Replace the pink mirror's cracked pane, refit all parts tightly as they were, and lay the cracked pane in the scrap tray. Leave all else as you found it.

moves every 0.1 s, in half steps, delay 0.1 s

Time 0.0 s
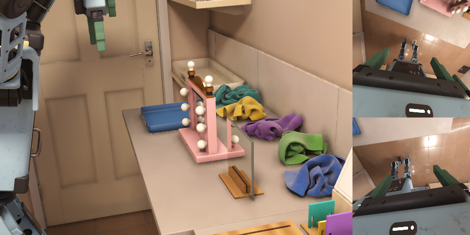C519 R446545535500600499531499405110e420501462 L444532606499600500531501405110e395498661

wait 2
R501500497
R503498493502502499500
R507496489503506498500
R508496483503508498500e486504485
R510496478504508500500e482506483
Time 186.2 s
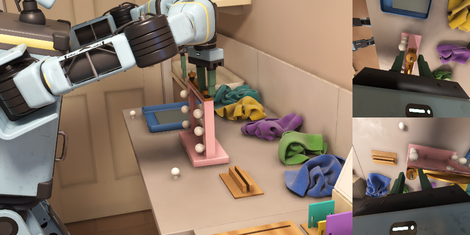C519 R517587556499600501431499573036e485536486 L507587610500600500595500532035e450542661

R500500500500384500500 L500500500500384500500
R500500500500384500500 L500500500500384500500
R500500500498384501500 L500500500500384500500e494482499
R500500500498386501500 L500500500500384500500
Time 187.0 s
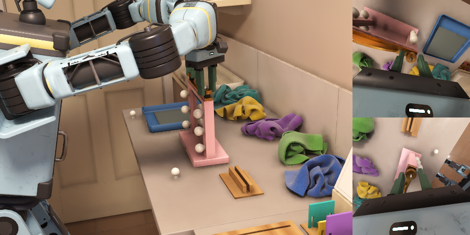C519 R517587555499600501442500419036e486541486 L507587610500600500451500587035e449536660

R498500501500384500500 L500500500500384500500
R500500500500384500500 L502500499500384500500
R500500500498384501500 L500500500500384500500e495482496
R500500500498384501500 L500500500498386501500
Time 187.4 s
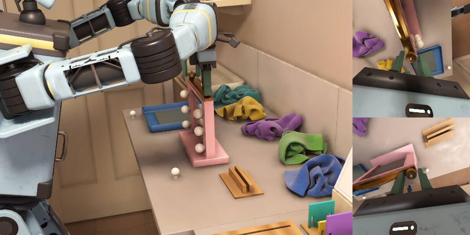C519 R517587555499600501526501403036e487544486 L507587610500600500401500517035e448533659

R500500500500384500500e501502502 L500500500498386501500
R500500500500412500464 L500500500500410500465
R500500500500458500500 L499500498500458500500
L500500500500490500500
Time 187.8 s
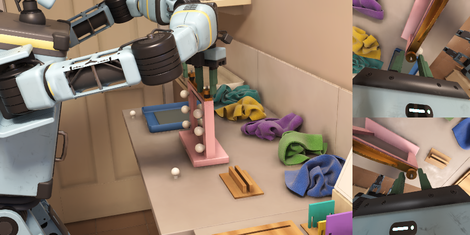C519 R517587555499600501578501437025e487545486 L507587610500600500410500456025e448531659

hold
hold
hold
R498502501500526500500 L498500501500528500500
R498502501500574500500 L497500499500574500500
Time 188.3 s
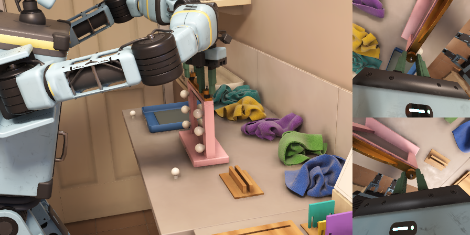C519 R517587555499600501573501432025e487545486 L507587610500600500407500463025e448531659

R498502501500606500500 L498500501500604500500
R498502501500616500500 L500500500500616500500
R498502501500616500500 L500500500500616500500e503508501
R500502500500618500500 L500500500502616499500
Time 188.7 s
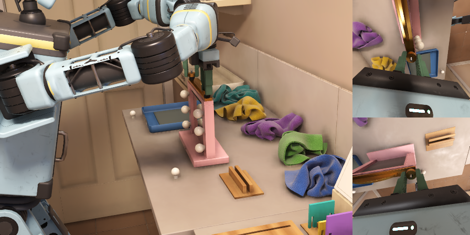C519 R517587555499600501510501400025e487544486 L507587610499600500406500534025e448534660

R500502500500618500500e496484498 L500500500502616499500
R500502500500616500500 L500500500500616500500
R500502500499614498500 L500500500500616500500
R500502500499616498500 L500500500500616500500
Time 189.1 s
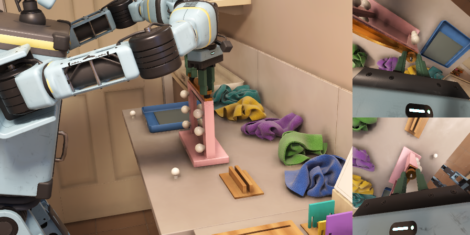C519 R517587556499600501429500429025e486541486 L507587610499600500467500594025e449536660

R500502500502616499500 L500500500500614500500
R500502500502616499500e496486498 L500500500500616500500
R499502498500616500500 L499500498500616500500
R499502498499616498500 L499500498500616500500
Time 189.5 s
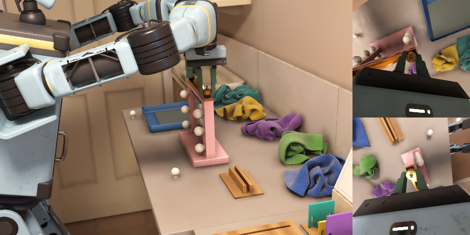C519 R517587556499600501400499510025e485539486 L507587610499600500551500586025e450540660

R499502498499618498500 L499500498500618500500e502506499
R499502498500618500500 L499500498500618500500
R500502500502618499500 L499500498499618498500
R500500500501618497500e495480503 L499500498500618500500
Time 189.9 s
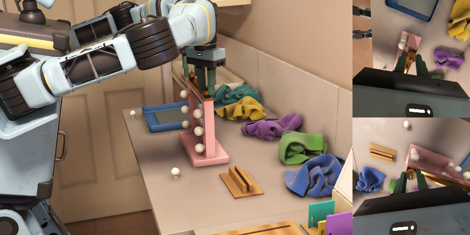C519 R517587556499600501453498588025e484536486 L507587610500600500600500505026e450542661

R500500500499618498500 L498500501500618500500
R502500499500618500500 L498500501500618500500
R502500499500618500500 L498500501500618500500
R501500497500618500500 L499502498500618500500
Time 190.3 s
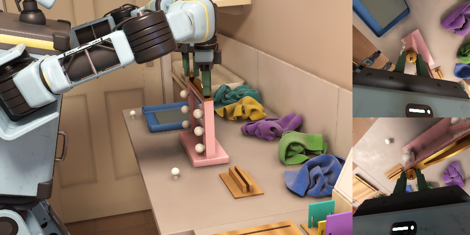C519 R517587556499600501528499596025e484533486 L507587610500600500575500434026e451544661

R499500498500618500500e490476504 L500502500502618499500e500502500
R499500498499618498500 L500500500502618499500
R499498498499618498500 L500500500500618500500
R499500498500618500500 L500500500500618500500
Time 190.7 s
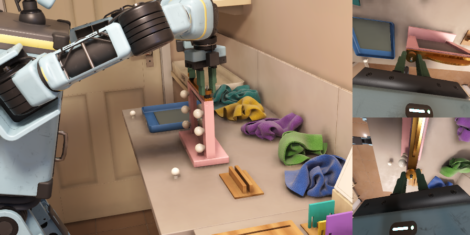C519 R517587556500600501595500530025e482527487 L507587610499600500486500401026e451546661

R499500498500592500500 L500500500500592500500
R500498500502546499500 L499500498500546500500
hold
hold
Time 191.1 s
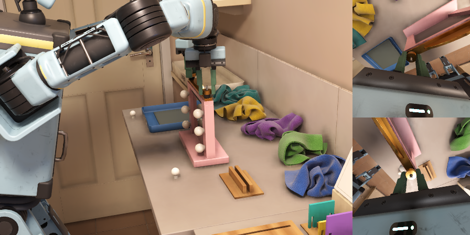C519 R517587556499600501599501488025e481526488 L507587610499600500448500415025e451547661

R500498500500500500500
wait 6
R500498500500500500511 L499500498500502500519
hold
R500500500
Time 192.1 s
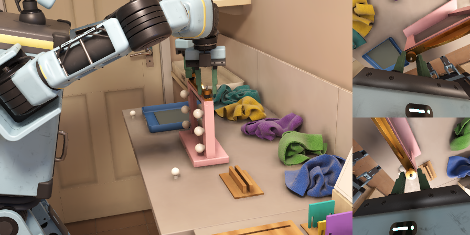C519 R517587556499600501599501488036e481526488 L507587609499600500447500415043e451547660

hold
R500502500500478500500 L498486504500498500500
R500502500500432500500 L490454511
R500500500500398500500 L471438530500494500500
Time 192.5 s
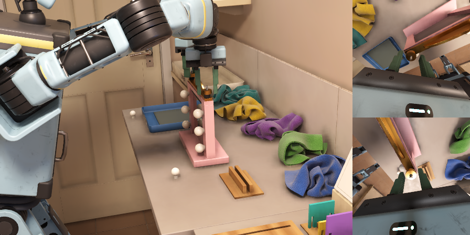C519 R517587556500600501599500512036e481527487 L506583610499600500448500415044e451545661

R499500498498386501500 L441456560500488500500
R498500501498384501500e505514497 L420490583500484500500
R498500504500384500500 L415518591500480500500e421514599
R499500503500384500500 L416542588498474501500e417520590
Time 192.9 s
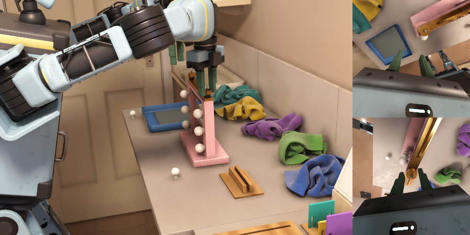C519 R516587556499600501555499584036e483531486 L491579627500600500458500409044e438544679

R500500500500384500500 L419556581499472503500
R502502499498386501500 L422566579501472502500
R500500500498384501500 L424570578500472500500
R498498501500384500500 L424570578500472500500
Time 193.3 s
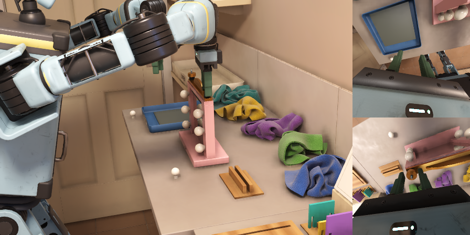C519 R517587555499600501470499595036e484535486 L473593644500600500478500402044e417552695

R498500501500384500500 L426568577501472502500
R500500500500384500500e503508501 L426568577501472502500
R502500499500384500500 L426570577500472500500
R500500500500386500500 L430572572500474500500
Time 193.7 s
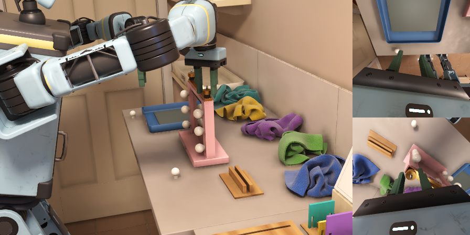C519 R517587556500600501407499538036e485537486 L456608661500600500500500400044e393559704

R500502500498386501500 L438578563500478500500
R500500500498384501500 L453578549500482500500
R500500500500384500500 L476568527501488502500
R500500500500384500500 L492548510
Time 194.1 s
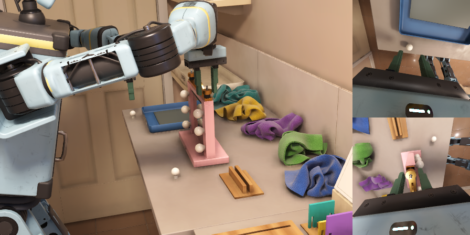C519 R516587556500600501407500463036e486540486 L446623671500600500513500401044e378562705

R502502499498384501500e501506502 L498522501
R502500499498384501500 L500504500
R500498500500384500500
R498502501500384500500
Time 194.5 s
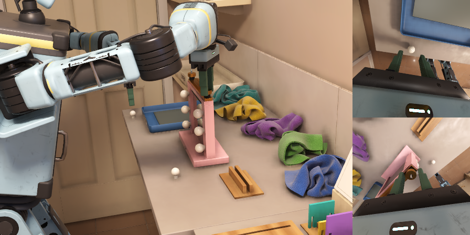C519 R517587555500600501470501405036e486542486 L446627672499600500514501401044e378563705

R500500500500386500500
R500500500498384501500
R500500500498384501500e501502502
R500500500500406500464
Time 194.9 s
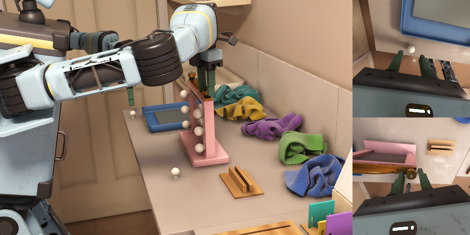C519 R517587555499600501554501416036e487545486 L446627672499600500514501401044e378563705

R500500500500452500500
R500500500500488500500
hold
R498500501500522500500
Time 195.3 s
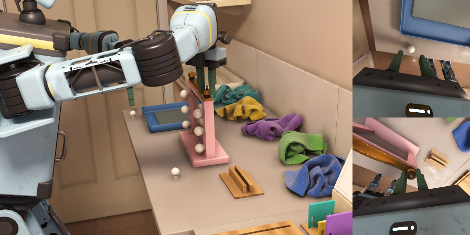C519 R517587555499600501578501437025e487545486 L446627672499600500514501401044e378563705

R498500501500568500500
R498500501500604500500
R498500501500616500500
R500500500500616500500e497486499
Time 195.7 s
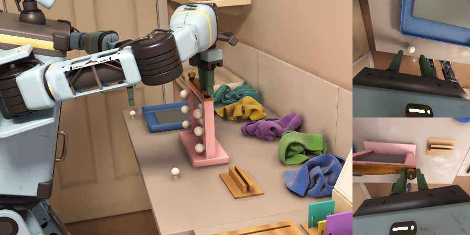C519 R517587555499600501533501406025e487545486 L446627672499600500514501401044e378563705

R501500502502618499500
R501500502502620499500
R500500500500618500500
R500500500500618500500
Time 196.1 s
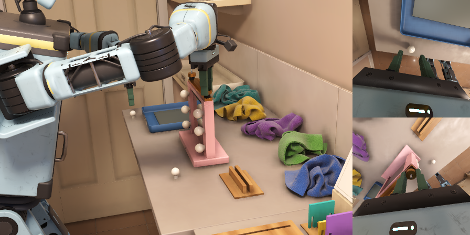C519 R517587556499600501440500420026e486542486 L446627672499600500514501401044e378563705

R502500499500618500500e495486496
R501500497500618500500
R499500498500618500500
R499500498500620500500
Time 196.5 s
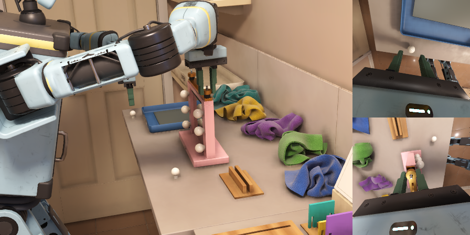C519 R517587556499600501400499495026e486539486 L446627672499600500514501401044e378563705

R500500500500618500500e496484500
R500500500501618497500
R500500500499618498500
R500500500500618500500
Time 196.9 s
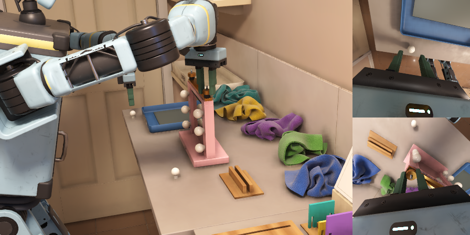C519 R517587555499600501425499567026e485537486 L446627672499600500514501401044e378563705

R500500500502618499500
R500500500501618497500e493480500
R502500499500618500500
R502500499500618500500
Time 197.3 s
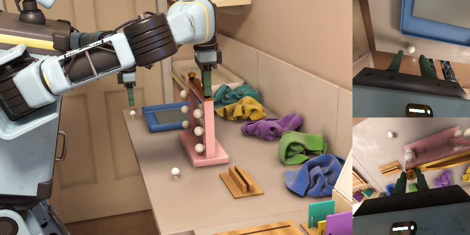C519 R517587556499600501515499599026e484533486 L446627672499600500514501401044e378563705

R501500497500618500500
R499500498500618500500e493478504
R499500498500618500500
R499500498500618500500
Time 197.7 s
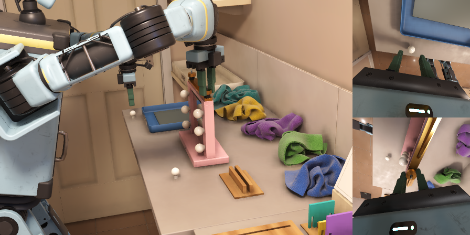C519 R517587556499600501579500561026e483530487 L446628672499600500514501401044e378563705

R499500498500618500500
R499500498500596500500
R499500498500550500500
R500500500500516500500
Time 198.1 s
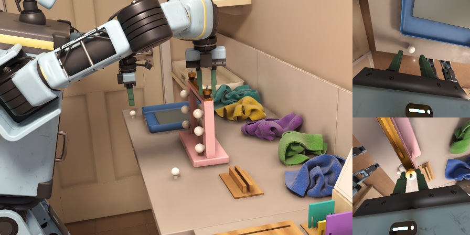C519 R517587555499600501599501490025e481527488 L446627672499600500514501401044e378563705

hold
hold
R500500500500500500519
hold
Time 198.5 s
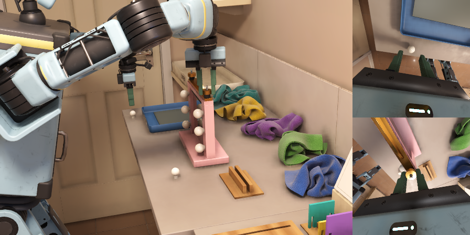C519 R517587555499600501599501488025e481527488 L446627672499600500514501401044e378563705

hold
hold
R497484499 L500514500
R491454494 L500542500
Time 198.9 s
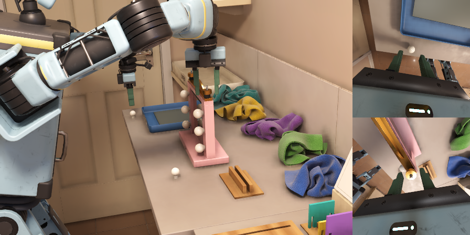C519 R516587555499600501599501488044e481527488 L446628672499600500514501401044e378563705

R475442478500490500500 L500562500
R444458455500474500500e475474440 L501560502
R424492439500462500500e472488418 L500544500
R424536439500456500500e481512420 L501520497
